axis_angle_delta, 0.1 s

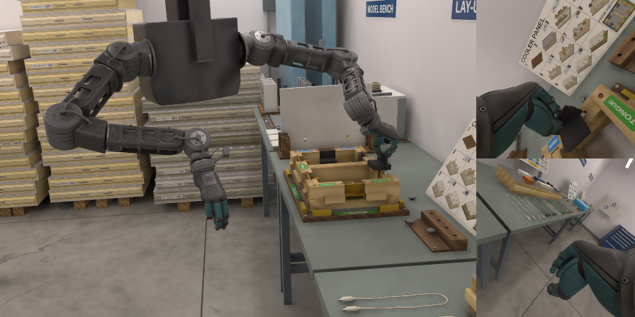R 485 -168 124, 0 0 -100, 99 -16 0, 20, tips 15 29 124, 23 65 126, 6 64 125, -10 40 66. L 424 489 169, -36 19 -91, -46 -89 0, 0, tips 16 -38 124, 24 -53 125, 6 -53 125, -10 -43 56. Base. Camera 1534 -658 657, -84 45 -30, 49 87 -6

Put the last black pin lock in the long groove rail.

right position: 0.0 0.0 0.0; gripper: 2.0; thumb: 0.0 0.0 -0.1; middle: 0.0 0.1 -0.1; ring: 0.0 0.0 0.0
left position: -0.1 0.1 -0.4; rotation: 0.81 -0.11 -0.58 0.9; gripper: 0.0; thumb: 0.2 -1.7 -0.7; index: -0.3 0.9 -0.4; middle: -0.1 1.0 -0.5; ring: 0.0 0.0 0.0
base: 0.0 0.0 0.0
